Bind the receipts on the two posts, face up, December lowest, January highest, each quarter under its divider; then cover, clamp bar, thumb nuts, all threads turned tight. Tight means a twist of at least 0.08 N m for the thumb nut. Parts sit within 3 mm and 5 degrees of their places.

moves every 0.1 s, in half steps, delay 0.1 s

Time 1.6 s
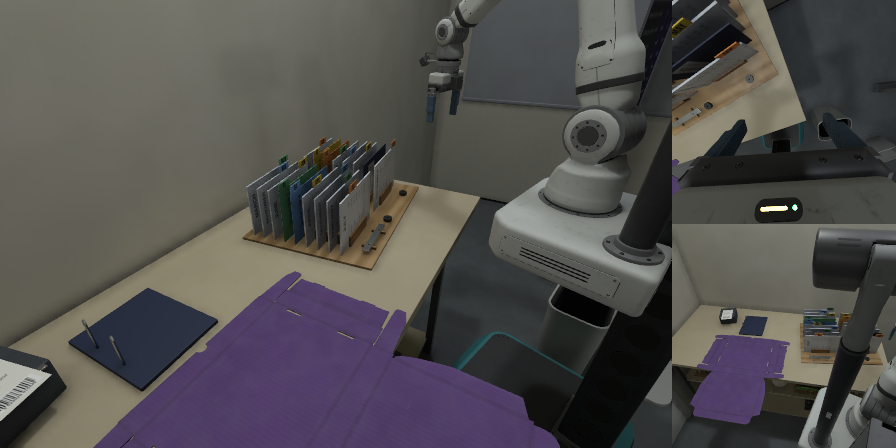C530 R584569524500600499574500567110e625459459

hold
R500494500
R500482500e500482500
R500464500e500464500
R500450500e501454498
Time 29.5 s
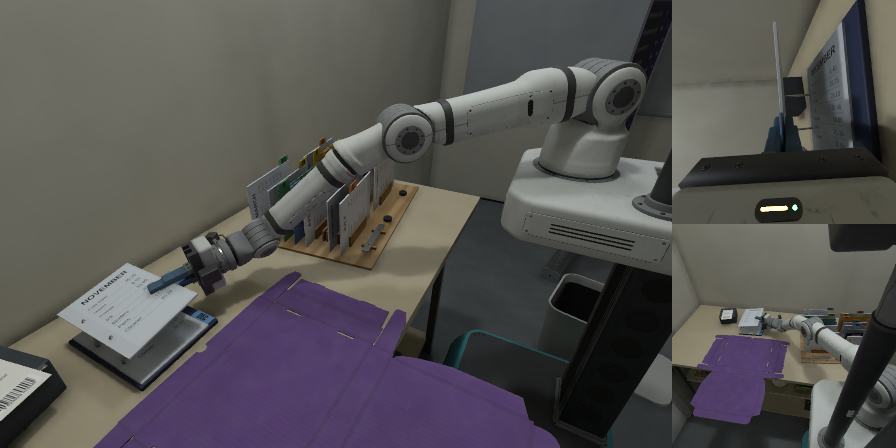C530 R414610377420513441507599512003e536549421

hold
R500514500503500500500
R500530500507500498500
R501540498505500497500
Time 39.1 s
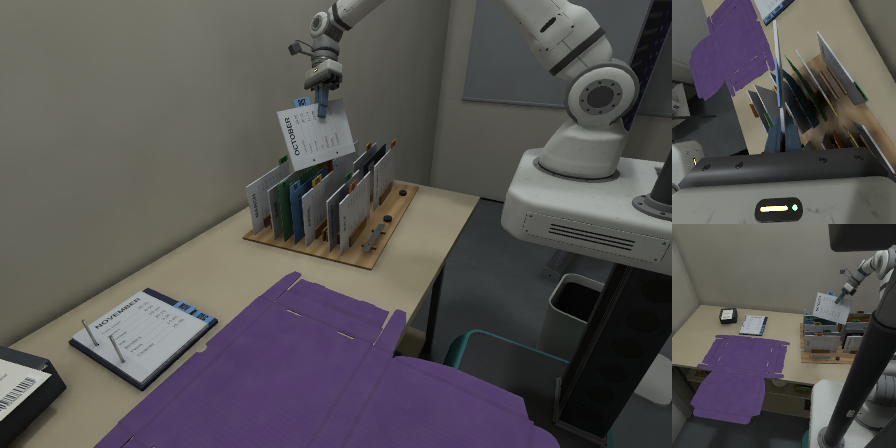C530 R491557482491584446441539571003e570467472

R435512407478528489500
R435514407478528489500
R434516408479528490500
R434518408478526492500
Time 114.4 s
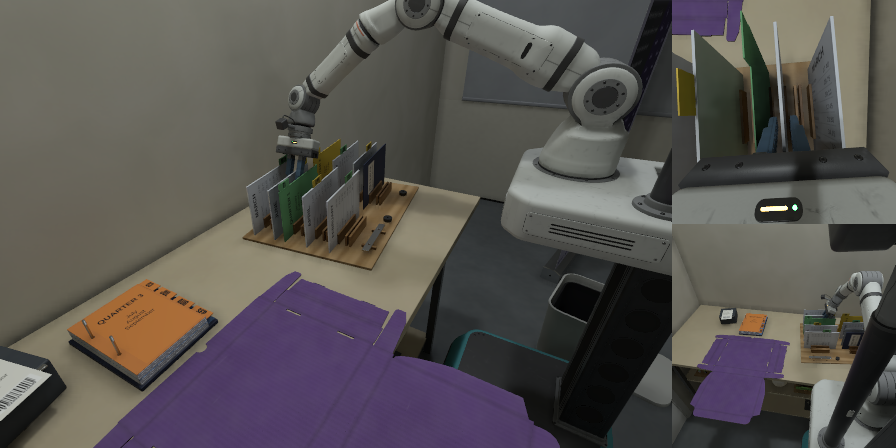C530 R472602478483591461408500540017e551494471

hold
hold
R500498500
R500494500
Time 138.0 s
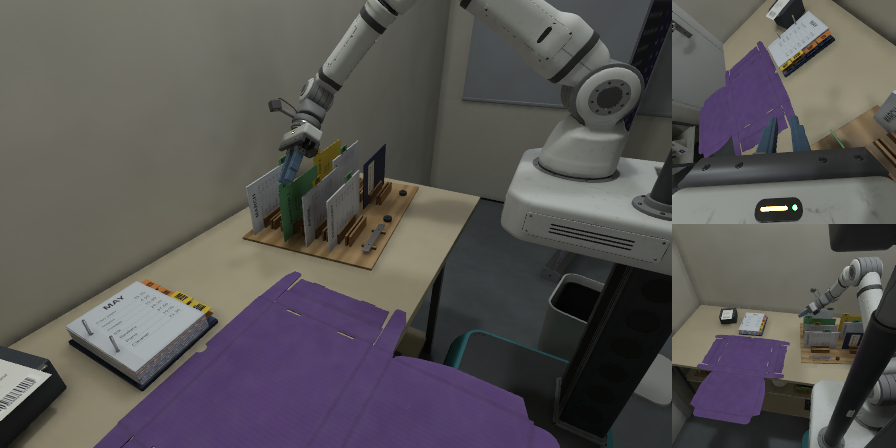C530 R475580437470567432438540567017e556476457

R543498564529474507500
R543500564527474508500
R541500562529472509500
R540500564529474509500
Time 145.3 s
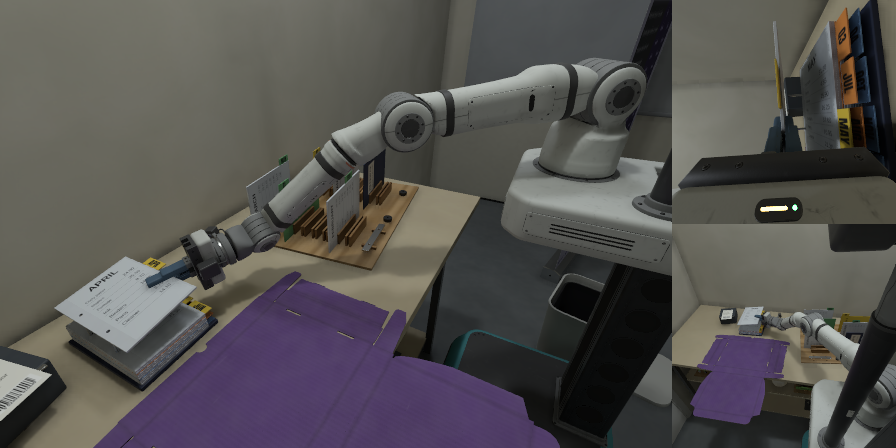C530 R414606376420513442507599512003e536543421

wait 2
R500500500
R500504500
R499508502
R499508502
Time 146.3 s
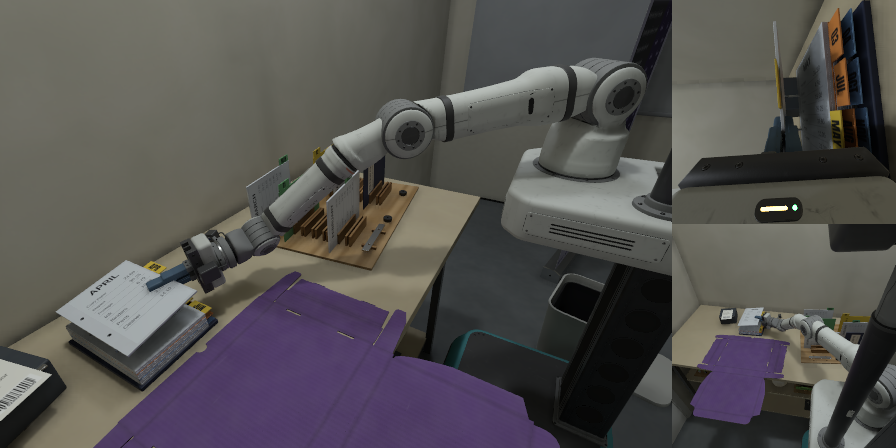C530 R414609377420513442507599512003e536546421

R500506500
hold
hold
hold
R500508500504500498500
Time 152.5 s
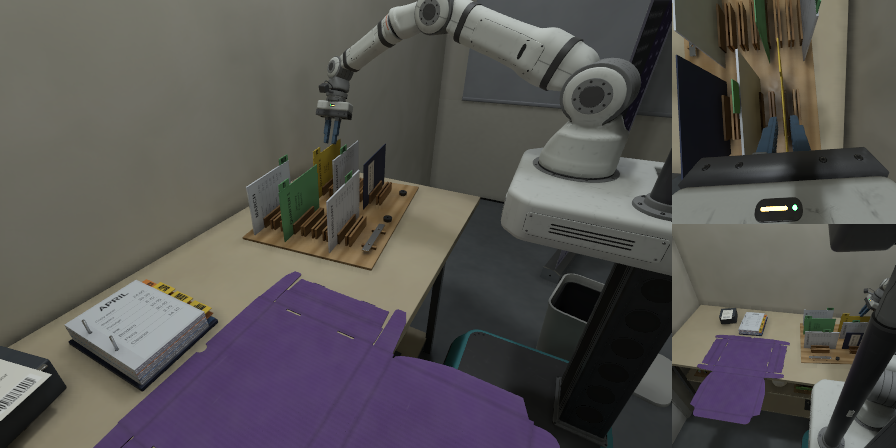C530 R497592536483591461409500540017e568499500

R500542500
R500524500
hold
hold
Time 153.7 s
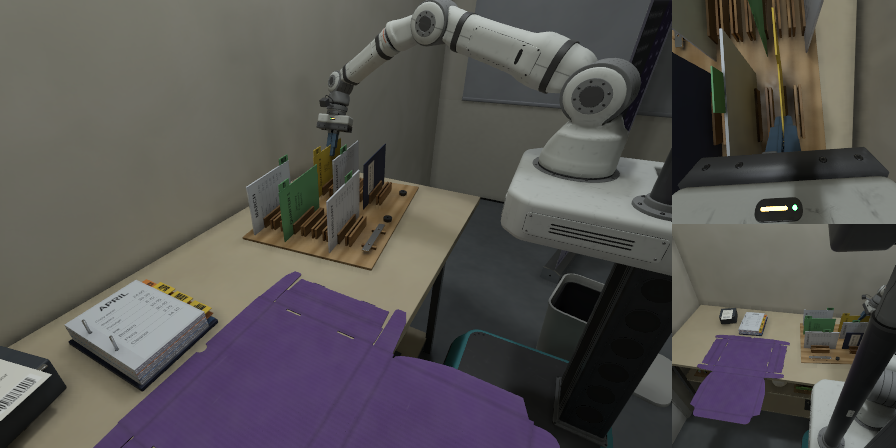C530 R497600535483591461409500540001e566503501

R498396496
R495392485497502497500
R486396467497506495500
R473416442495514490500
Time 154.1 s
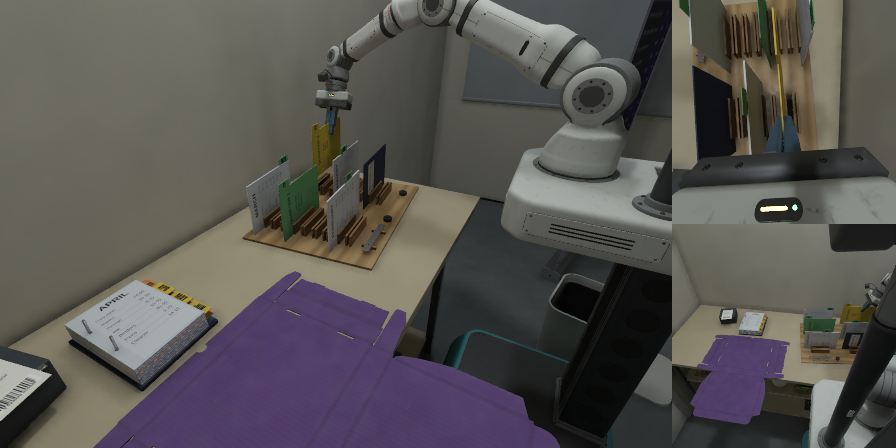C530 R496580534483591461409501541001e569492497

R462438422493518486500
R455462408490520484500
R452474403489522482500
R450480399486524483500
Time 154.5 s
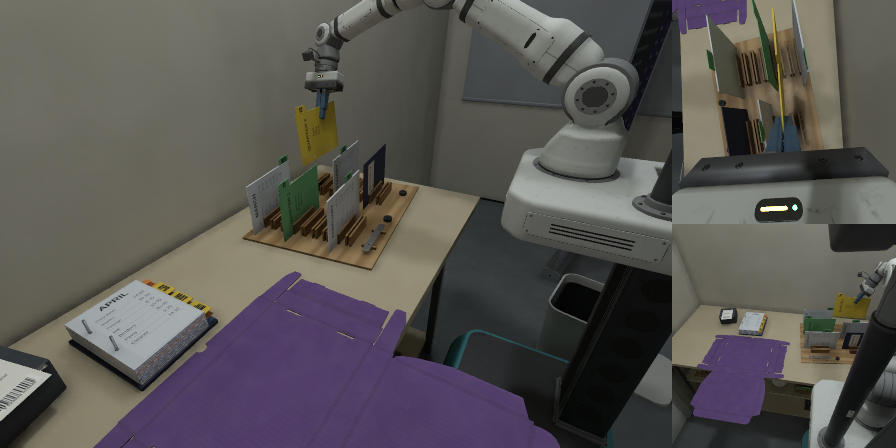C530 R490566520486590459415510551001e567484489

R450480399486524485500
R450482399486524485500
R452484397485524484500
R449486397483524486500
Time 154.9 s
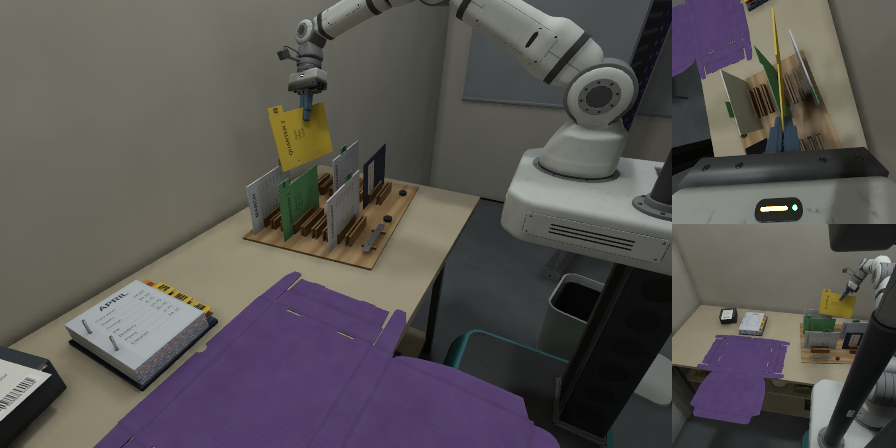C530 R480562499490588453427525563001e561483480

R449488397483524486500
R449490397482524487500
R447492396481526489500
R447494396481526489500
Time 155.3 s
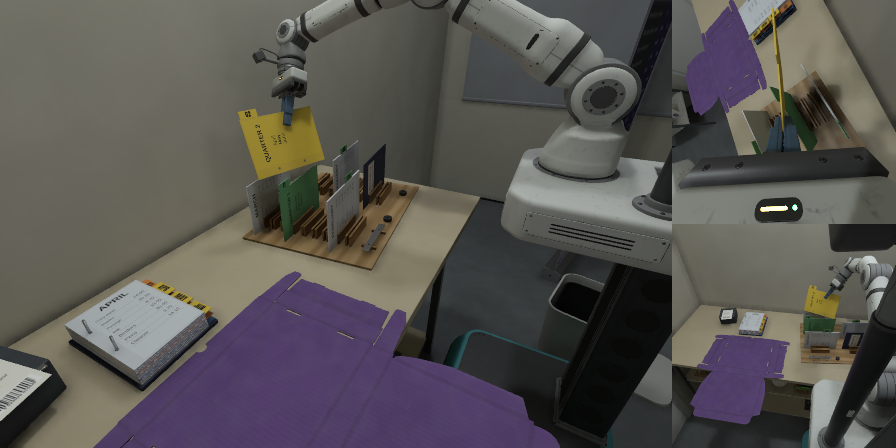C530 R469560477490583445442540571001e556485471

R449494397481526489500
R449496397479526490500
R446500397478526492500
R446504397478526492500
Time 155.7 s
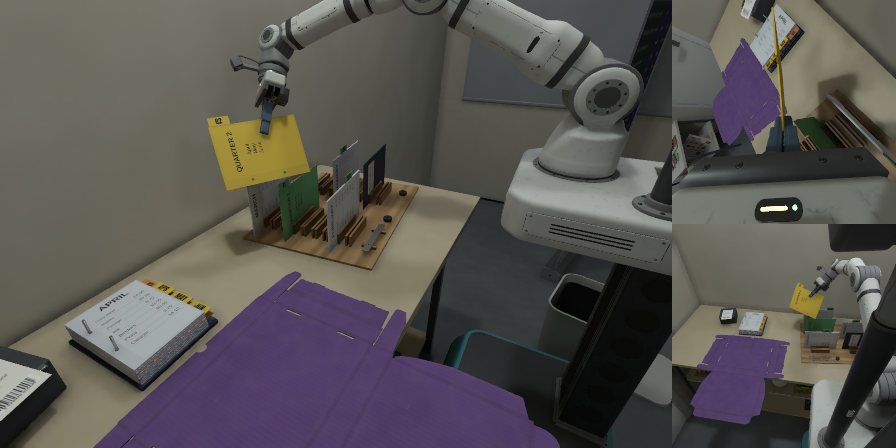C530 R458559456486576437460554574001e551487463

R446506397478526492500
R448506399477526493500
R448510399476528495500
R445512399477528496500
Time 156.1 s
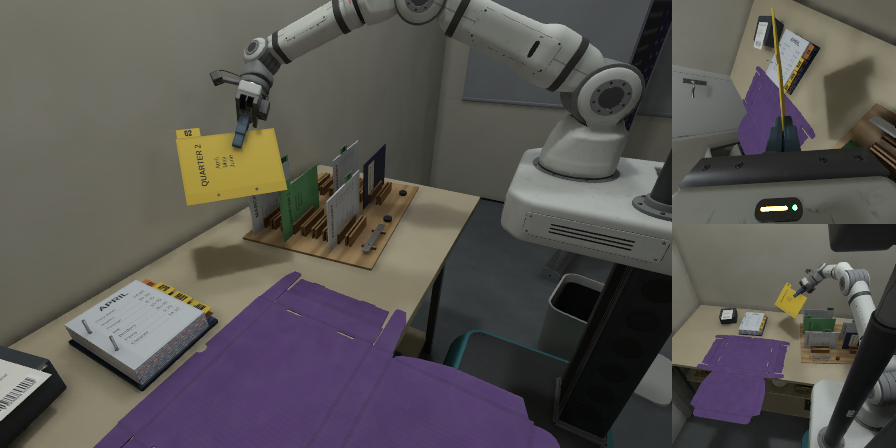C530 R448560434478567429478567571001e546491455

R446516400477528496500
R445518402477526499500
R445522405476528500500
R445524405476528500500
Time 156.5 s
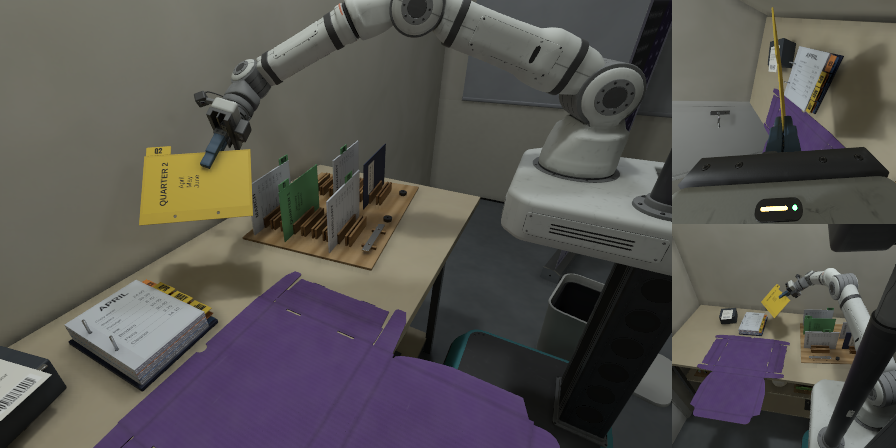C530 R436563413466556425494579561001e543497446

R445528405476528503500
R447534409476528503500
R449542413475528505500
R455554424476528506500
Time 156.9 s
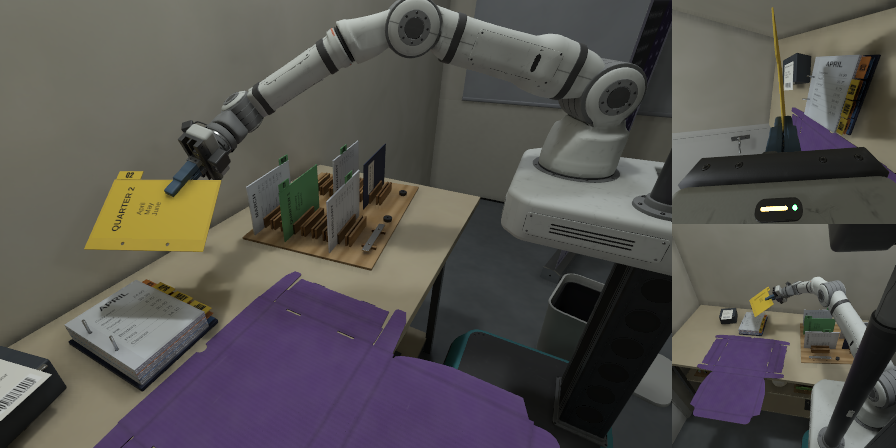C530 R425569393451543424505588547001e539505436

R460570436475530507500
R468584454475530507500
R474596469477530509500
R480598483478528510500
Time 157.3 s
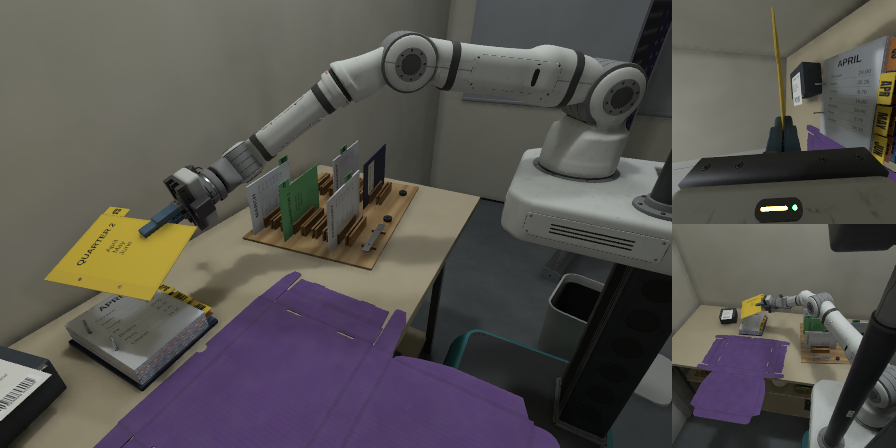C530 R417583379435528429509595529001e536519427

R488594489481526510500
R493574499488520508500
R497552503492514506500
R499530504
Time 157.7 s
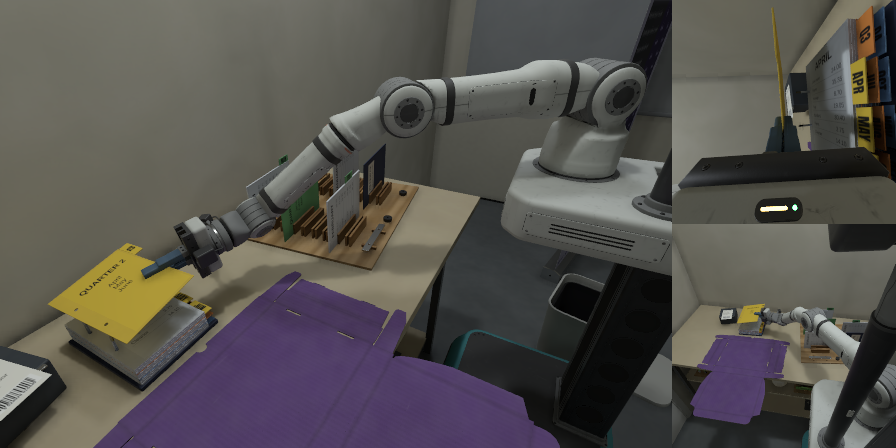C530 R414601376422516439508599515001e535538422

R500516503497504503500
R499502502
hold
hold
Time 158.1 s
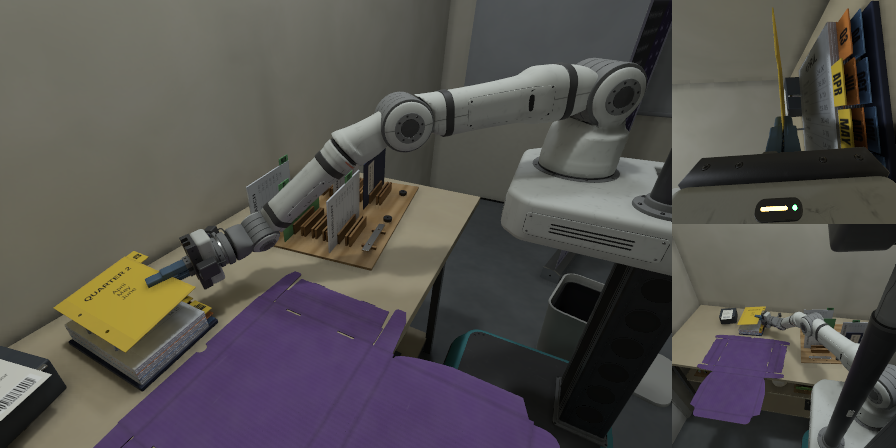C530 R414606377420513442507599512001e536543421

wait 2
R502502501
R502506501
R500508503
R500508500
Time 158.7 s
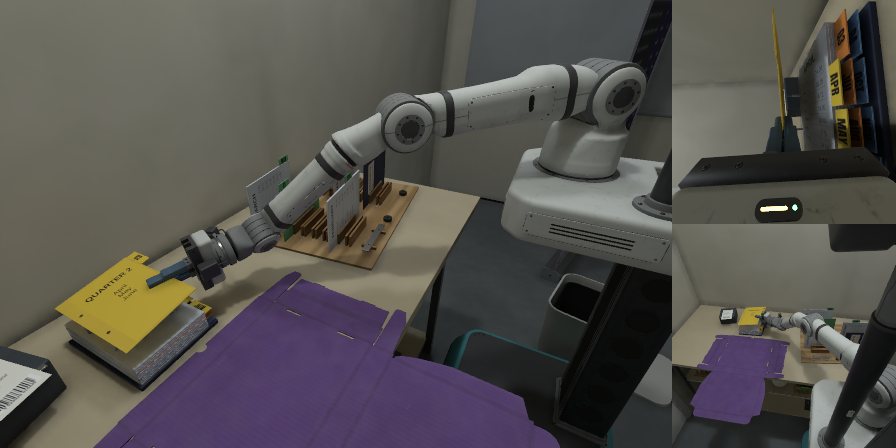C530 R414606377420513442507599512001e536543421

R500508500
R500510500
R500510500
R502512501
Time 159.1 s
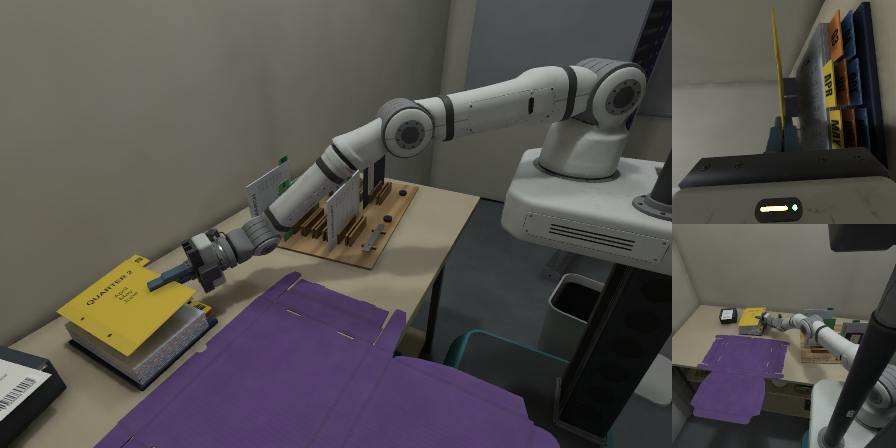C530 R414608377420513441506599512001e536546421

R500508500
R500504500
hold
hold
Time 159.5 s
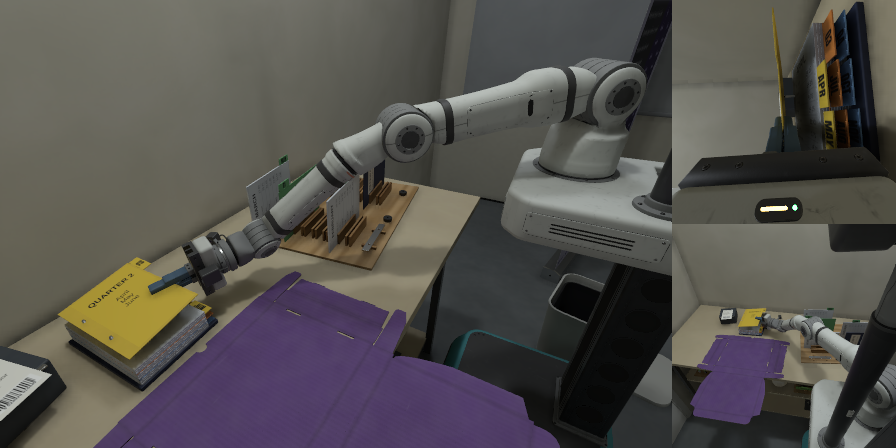C530 R414610377420512441506599512001e536548421

R500506500504500498500
R500514500507500495500
R501516498508500494500
R501514498507500495516
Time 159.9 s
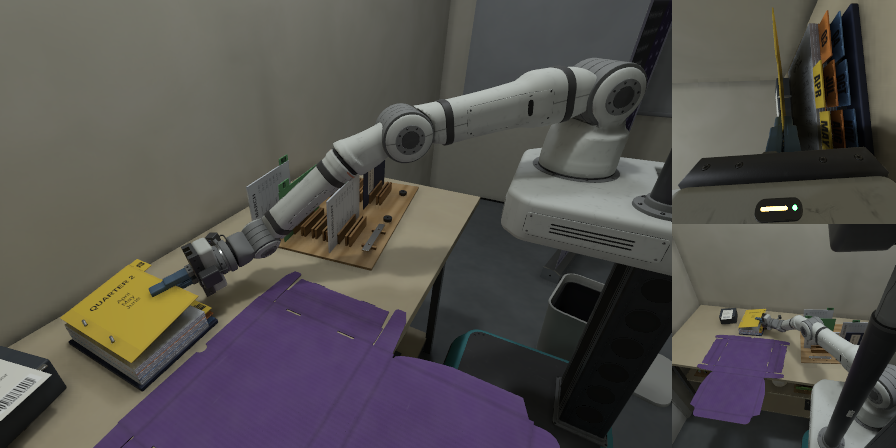C530 R414612377420516442508598515001e536548421

R500508500504500498500
hold
hold
hold
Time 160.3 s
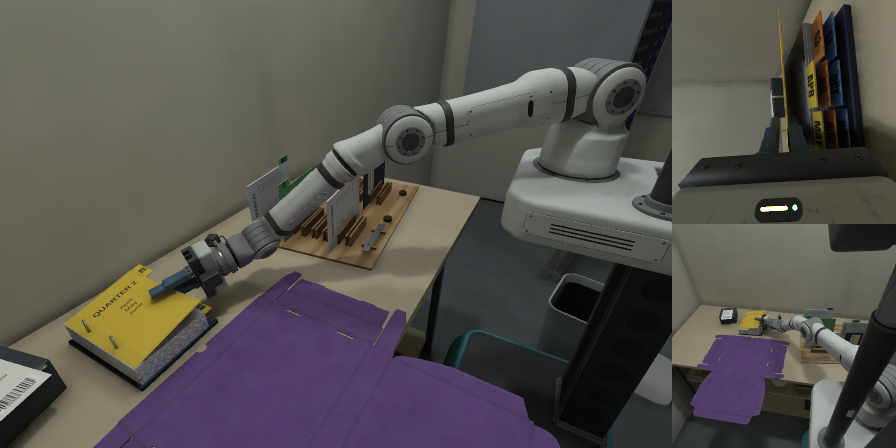C530 R414614377421519442510598518017e536549421

hold
R504498501
R531500511
R562500520
R589498532
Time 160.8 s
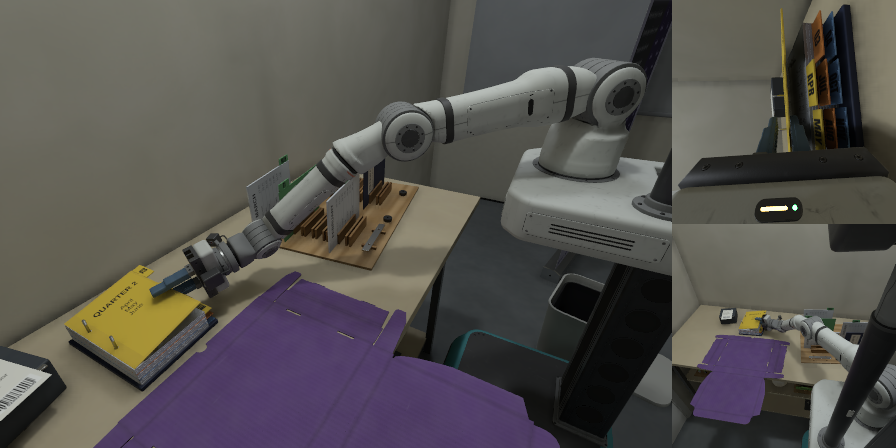C530 R416614377421518442510598518017e536545421

R596498533
R578496526
R551488515503498500500
R524464505509490502500
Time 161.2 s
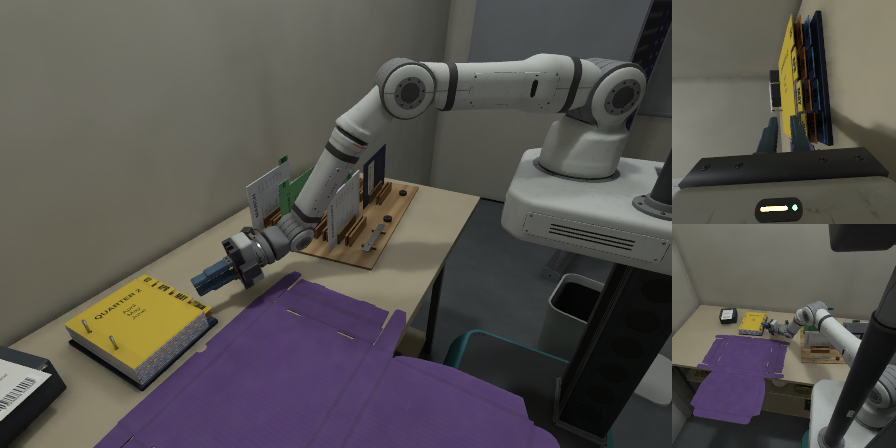C530 R434613384420518443510598518017e535527424

R510438504517482504500
R505424510525478508500
R507426519527474508500
R513438537527472508500
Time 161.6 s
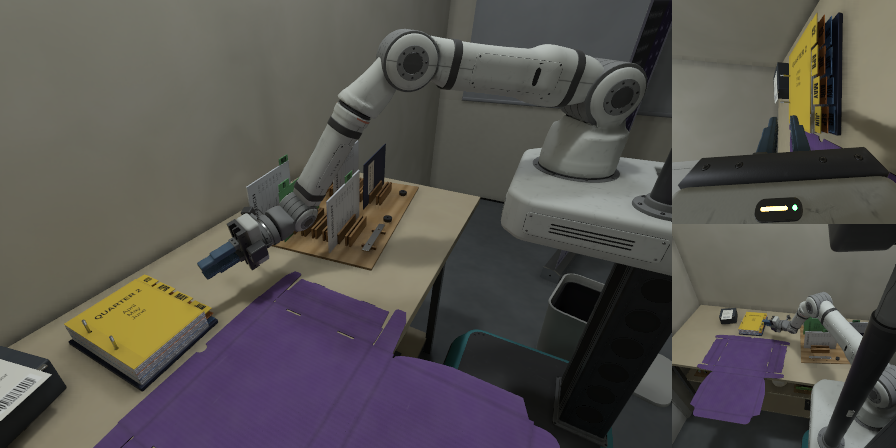C530 R437602385426522437504596529017e537514427

R515452556529472509500
R514462566529472509500
R515466568529472509500
R516470570527474508500
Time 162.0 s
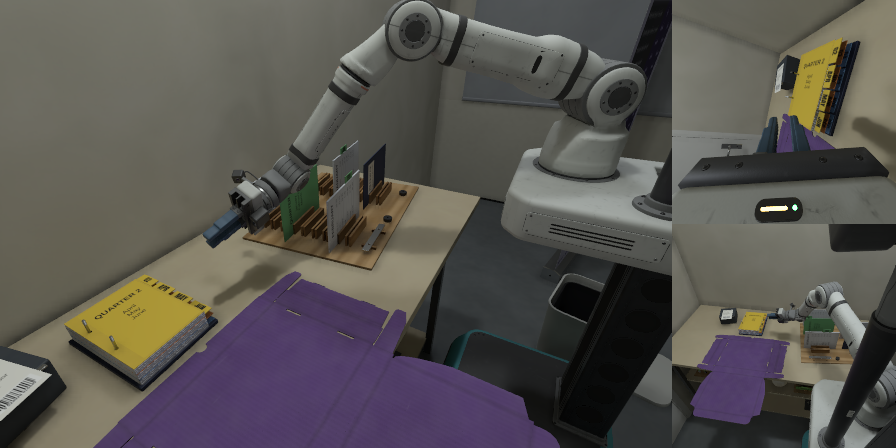C530 R440592395437531429490588547017e539504436

R516474570527474508500
R516476570529472509500
R515478571529472509500
R516480573527474508500
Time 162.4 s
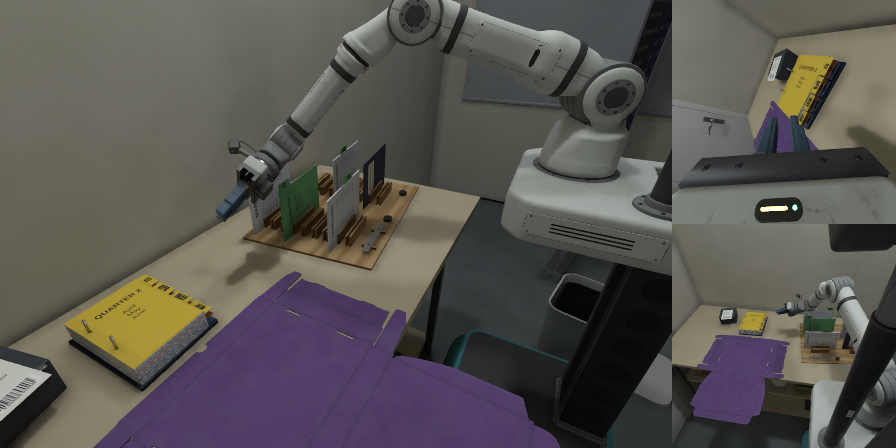C530 R443586410449542425474575560017e542499446

R516482573527474508500
R518484574529474509500
R517488575529472509500
R517488575529472509500
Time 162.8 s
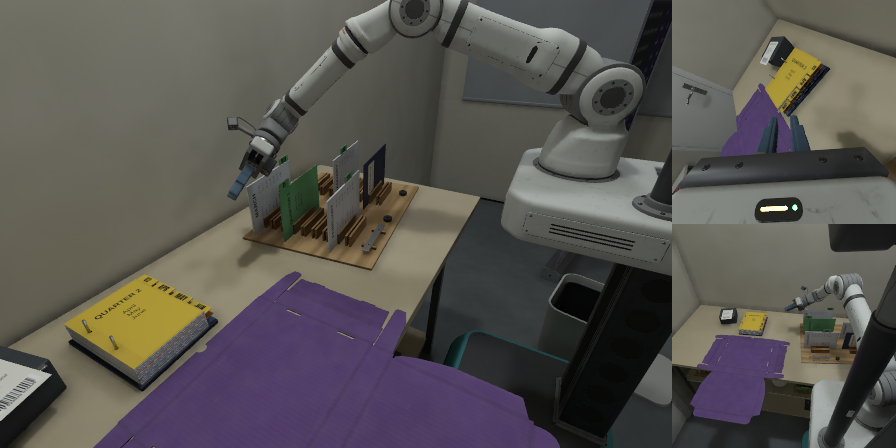C530 R446582425460554426457560567017e544496453

R517492578527474508500
R517492578527474508500
R517494578529474509500
R517494578529474509500
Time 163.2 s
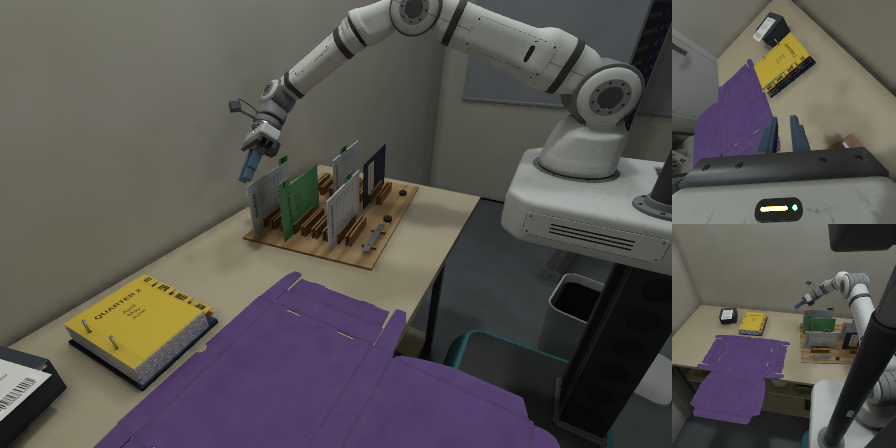C530 R450580441470566431440543568017e546496460

R515496580529474509500
R516498583527474508500
R516500583527474508500
R516500585529474509500
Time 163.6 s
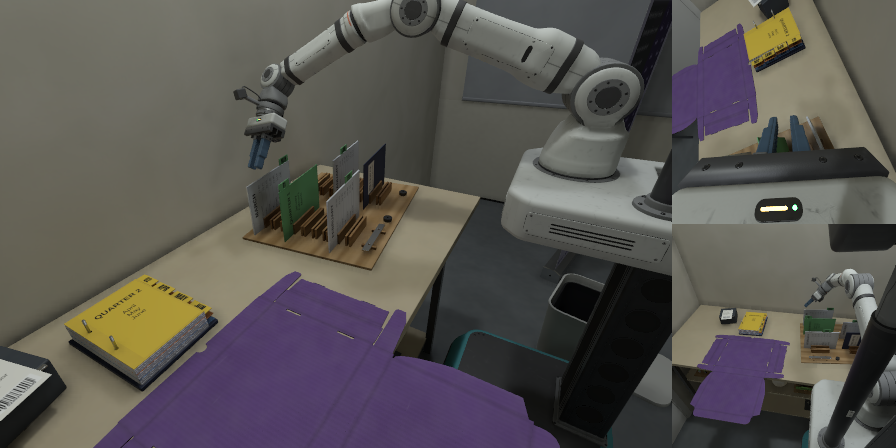C530 R452579458477577441425525562017e547497465

R516500585529474509500
R516504583527474508500
R514510576526476507500
R511518557522480506500
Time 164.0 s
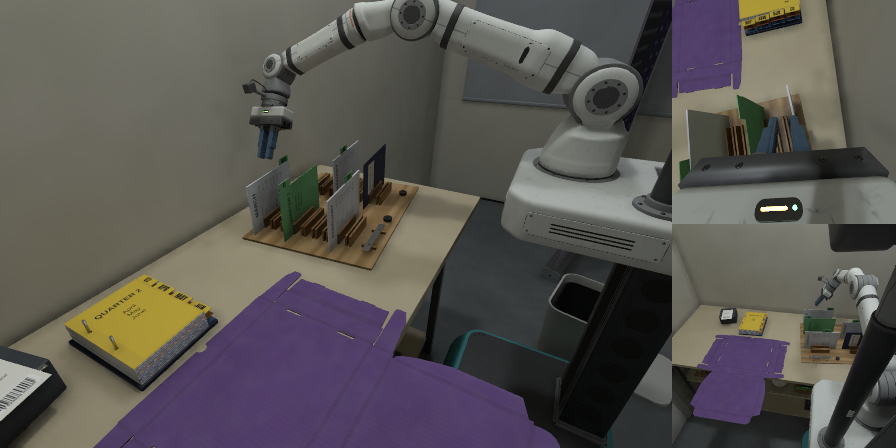C530 R456580476482586453413509549017e548499470

R507522538516486506500
R503518518
hold
hold
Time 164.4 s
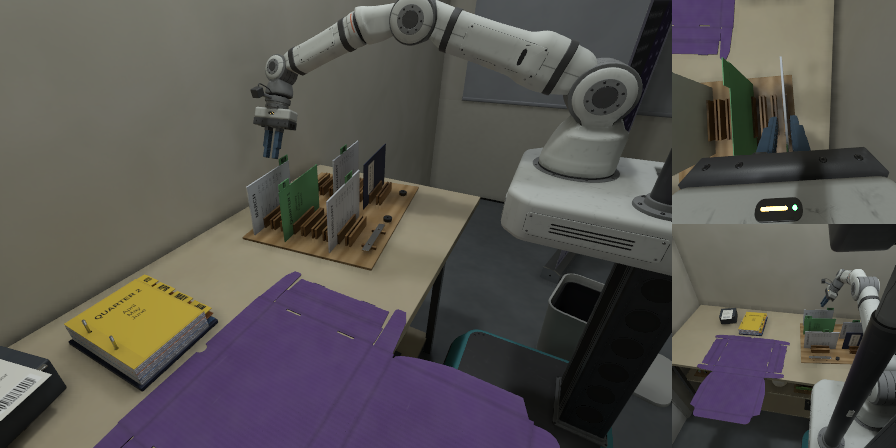C530 R457584485483590461408500540017e548501472

hold
hold
R498524499
R498550499
R498568499
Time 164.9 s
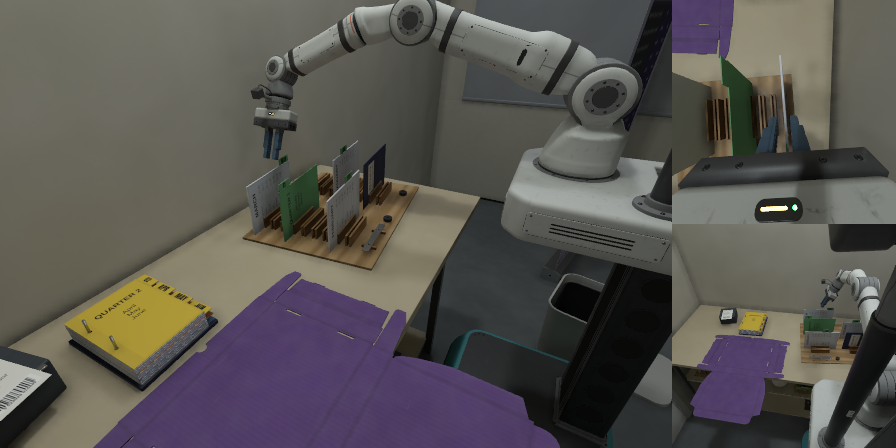C530 R457585485483590461409500540017e548502473

R499566502
R502558501
R500544500
R500522500
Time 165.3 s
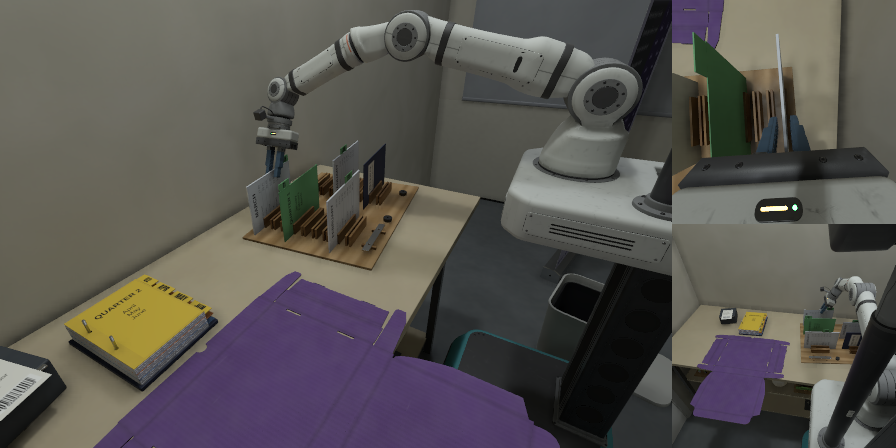C530 R457599485483590461409500540017e546510473

R500508500
hold
R500500500501500498483
hold
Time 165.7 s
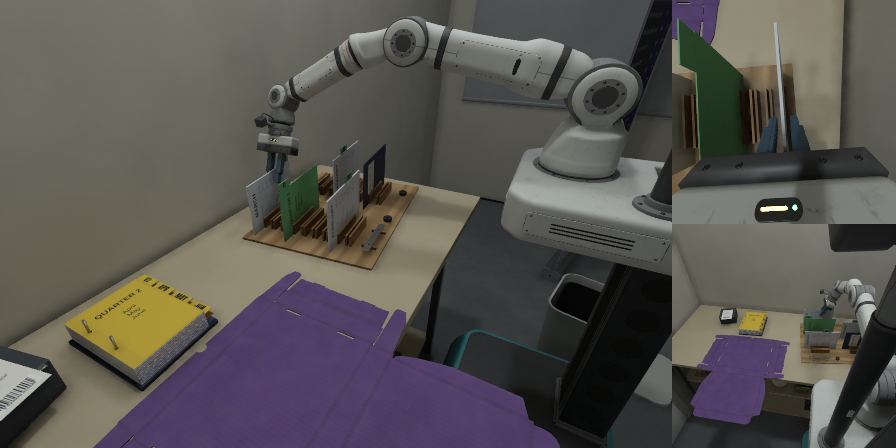C530 R457602485483590461409500540017e545512474

R501498498
hold
hold
hold
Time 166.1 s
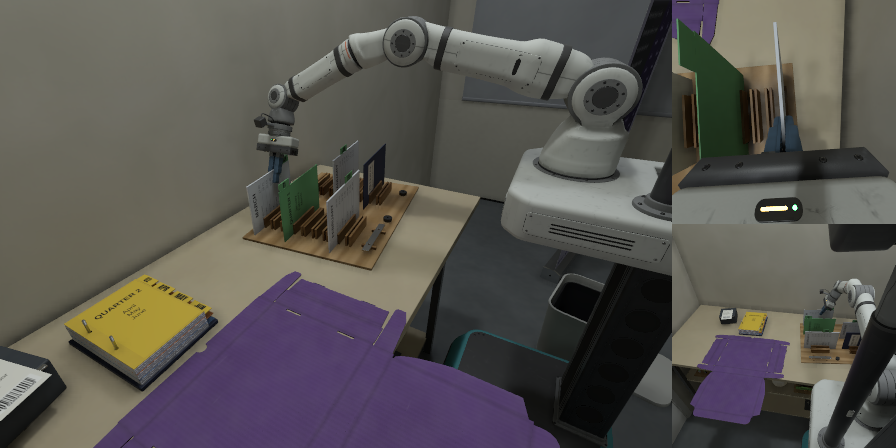C530 R457602485483591461409500540004e545512473

R500494500
R500468500
R500438500
R503408500
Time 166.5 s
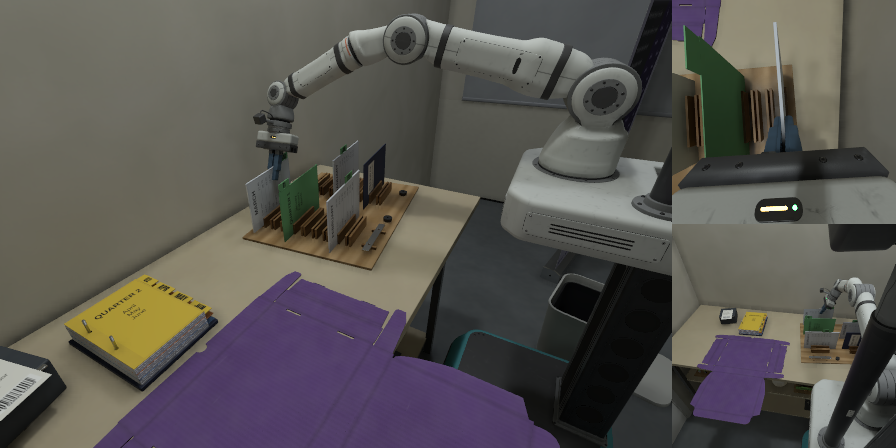C530 R456598485483591461409501540003e545511473

R503394500
R500386500
R498388496
R496390486497504497500
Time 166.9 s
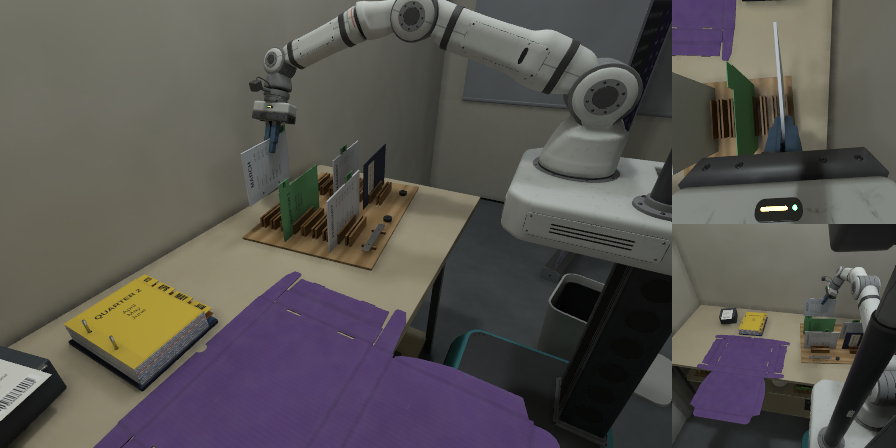C530 R457576485483591462409500541003e549499472

R494398471494510492500
R484426449492518485500
R475458431490526481500
R473486418486528480500
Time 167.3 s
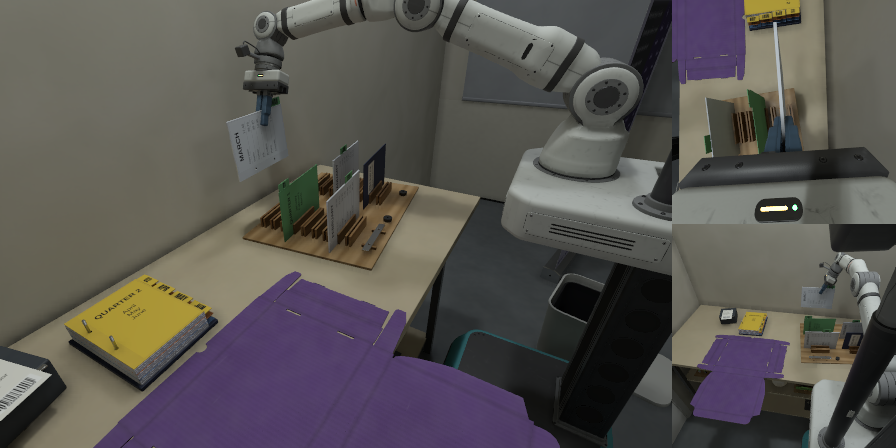C530 R454558477486590460413509549003e549494469

R475494420483530480500
R476498421483530480500
R473498421482530481500
R472500420480528483500
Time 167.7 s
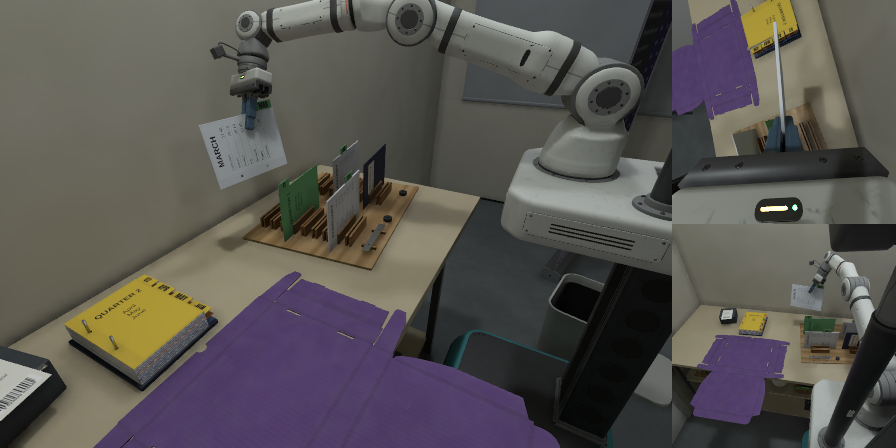C530 R449557461490588453428527564003e545501462

R472502420480528483500
R473502421479528484500
R472502420478530486500
R472504423478530486500
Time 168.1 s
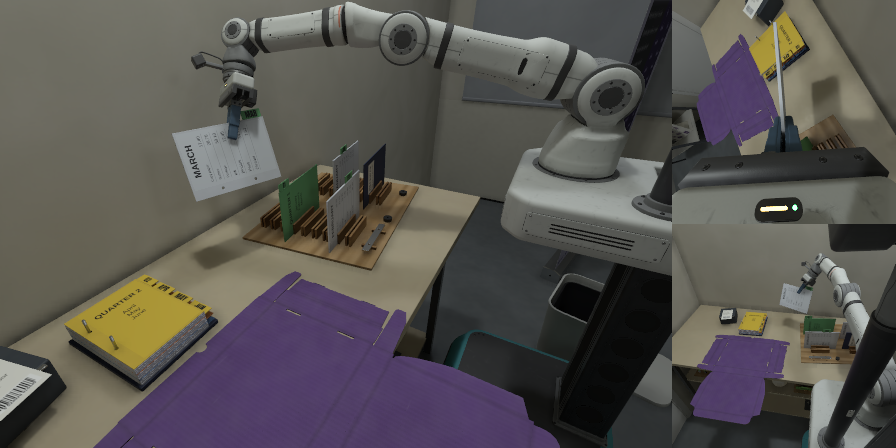C530 R443558444490582443447544572003e540509457

R470506421478530489500
R469508423477528490500
R470506421477528490500
R469512423475530492500
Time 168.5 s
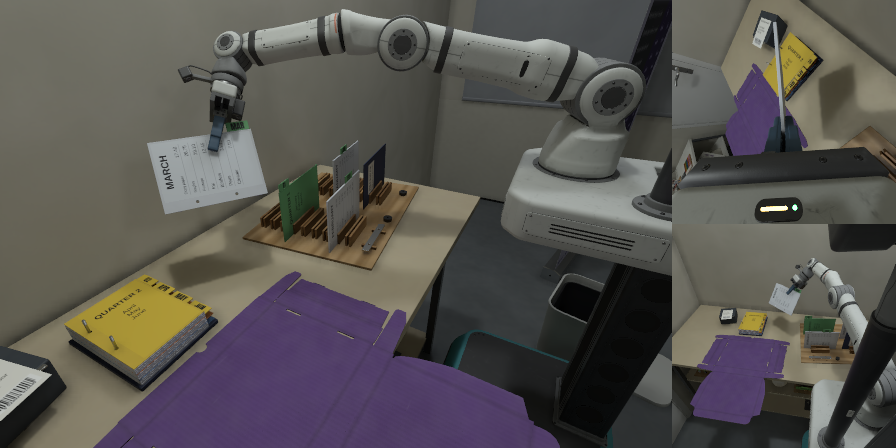C530 R437559428484573434467559573003e539511452

R468512421474530493500
R469512423474530493500
R468516421476528495500
R466518423476528497500
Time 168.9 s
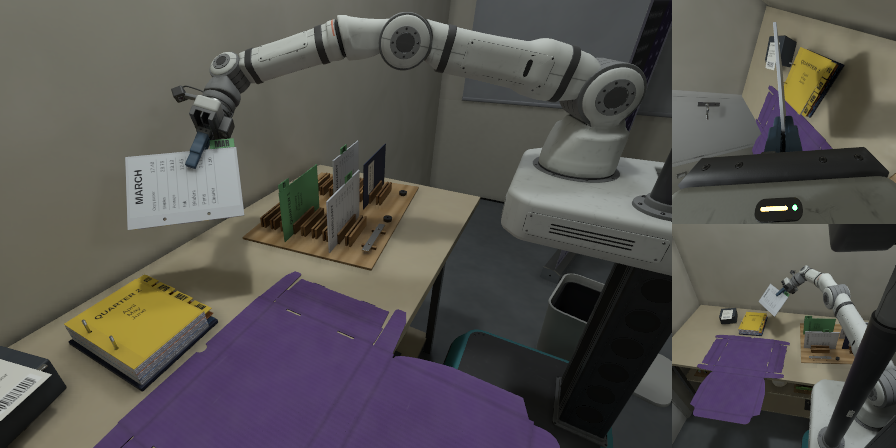C530 R431562411473562426486573567003e538510446

R466520423474530499500
R468522424473530500500
R468526421475530502500
R465532424475530502500
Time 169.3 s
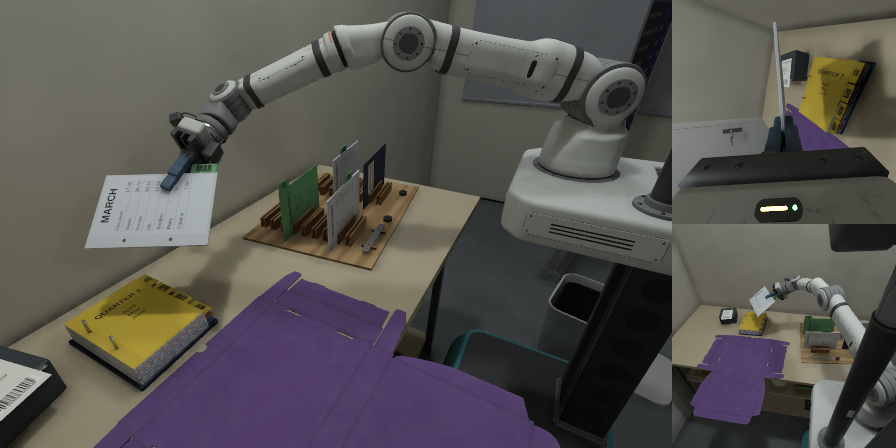C530 R424567395458549424500585553003e538510438

R467538429475530505500
R472552441475530505500
R475566452475530507500
R481582464475528507500
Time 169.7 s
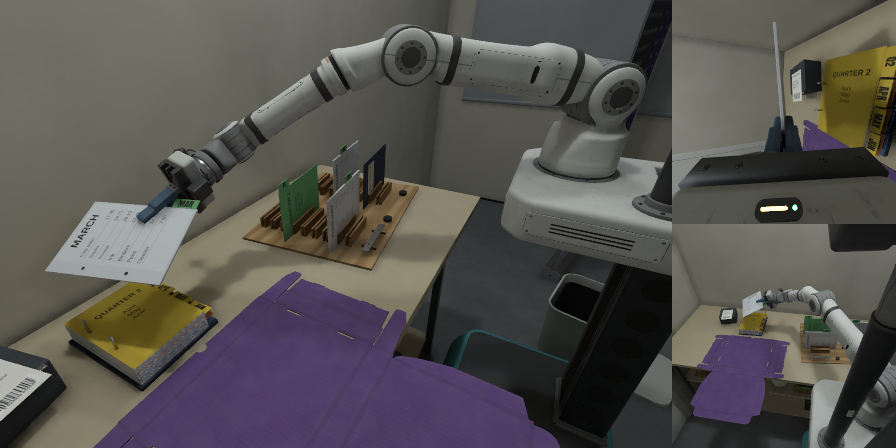C530 R418576381441534427509593536003e536514430

R484594476477528509500
R489598488478528510500
R494594495481524510500
R496574499488518508500
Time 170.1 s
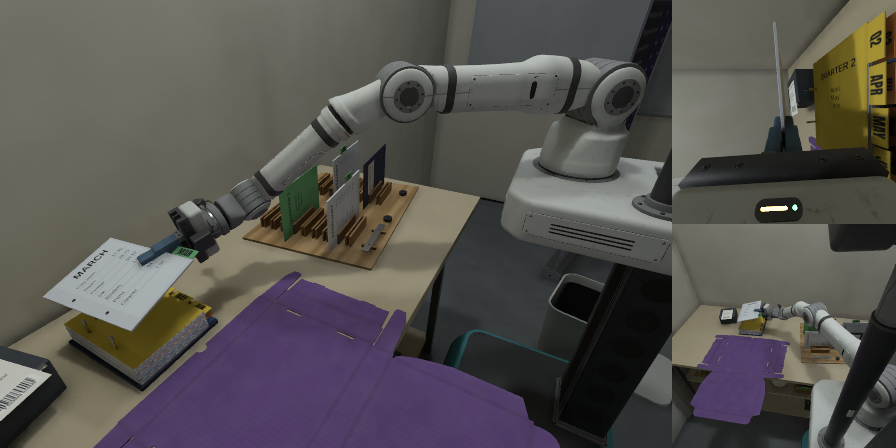C530 R415595376426519436509598519003e535530424

R497552500492512506500
R499526502495508503500
R502514501497504503500
hold
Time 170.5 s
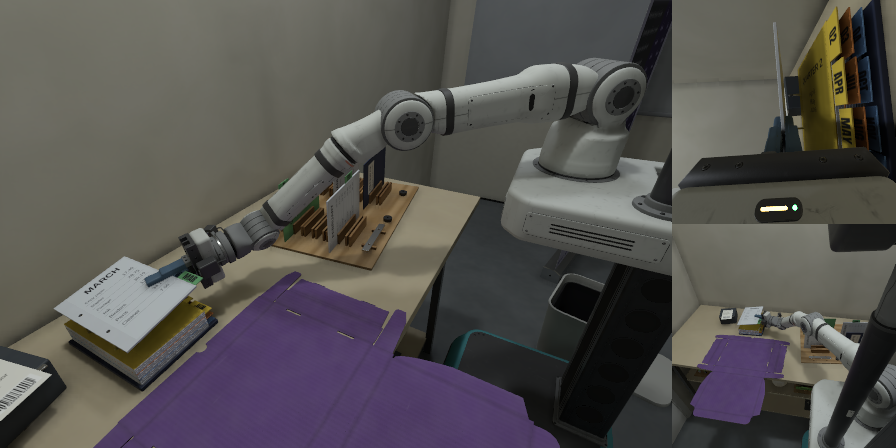C530 R414605376420513441507599512003e535542421

R502502501
hold
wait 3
R499502502
R497506500
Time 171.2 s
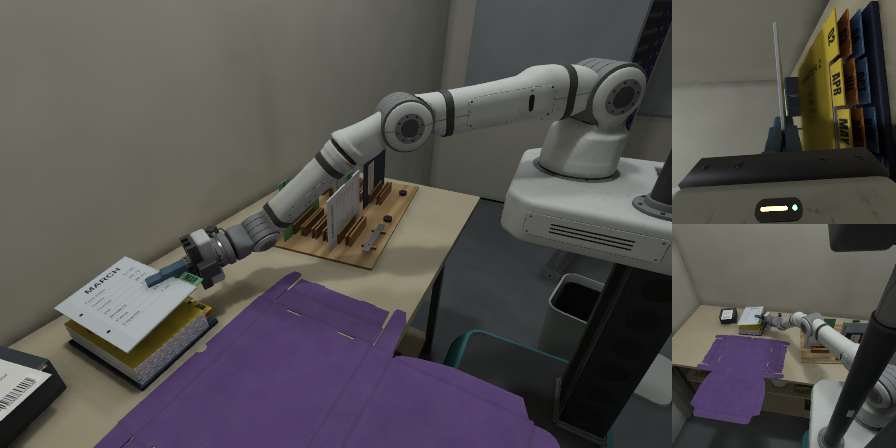C530 R414606377420513441507599513003e536543421

R499508502
R500508500
R500508500
R500512500
